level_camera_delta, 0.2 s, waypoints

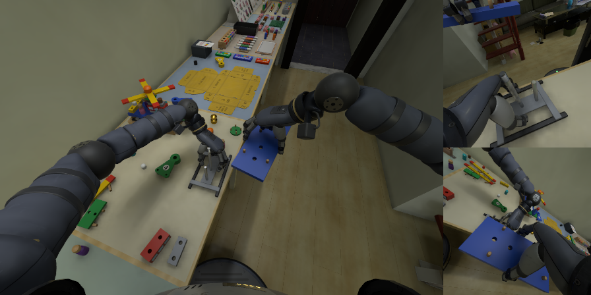R 120 399 334, 0 100 -1, -85 0 52, 91, tips 16 -7 124, 23 99 125, 6 100 125, -10 43 56, -22 42 51. L -41 574 371, -11 94 -33, -95 0 30, 53, tips 15 -13 124, 24 -81 125, 6 -81 126, -10 -40 67, -22 -39 60. Base. Head 0 52. Camera 621, 0 78 62, 100 0 0

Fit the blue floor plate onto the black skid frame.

R500499500500500500485t501525502i499483502m500491500r500500500l501499500 L500520499500500500501t500500500i500500500m500500500r500500500l500500500 B500500500 E500499
